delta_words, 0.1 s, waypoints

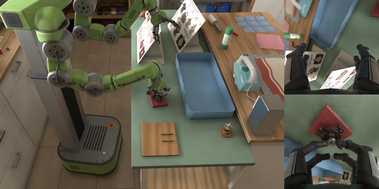R 106 960 951, 21 93 31, -83 0 56, 18, tips 18 -17 131, 18 16 131, -18 11 129, -18 -12 129. L 149 738 1218, 50 87 -1, -78 45 -44, 126, tips 18 74 147, 18 -74 147, -18 -74 147, -18 74 147. Camera 1026, 0 72 69, 100 0 0

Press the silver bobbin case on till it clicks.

R down 5 cw 1 close 14t500505497i500493497m500499500r500500500 L right 0 tipleft 1
